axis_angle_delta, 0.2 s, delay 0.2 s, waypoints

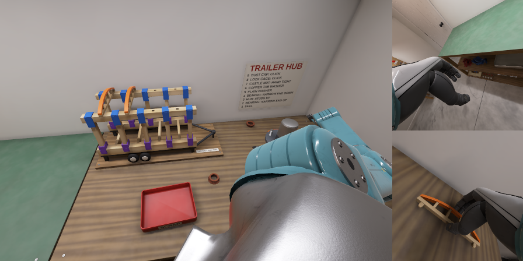R -147 -778 30, -2 -1 -100, -91 -41 2, 36, tips 15 18 124, 21 69 125, 4 69 125. L 469 379 243, 0 0 -100, -100 0 0, 50, tips 15 -14 124, 22 -80 125, 4 -79 126. Base. Head -60 39. Camera 93 -75 570, 38 -67 -63, -87 -50 0

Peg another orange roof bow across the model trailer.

right position: -0.3 6.2 3.0; rotation: 0.17 0.92 0.36 0.2; gripper: 2.1; thumb: 0.2 2.2 -0.5; index: -0.1 -1.4 -0.4; middle: 0.0 -0.7 -0.3
left position: 0.0 0.0 0.0; gripper: 5.1; thumb: 0.0 0.1 0.0; index: 0.0 0.0 0.0; middle: 0.0 -0.1 0.0
base: 0.0 0.0 0.0
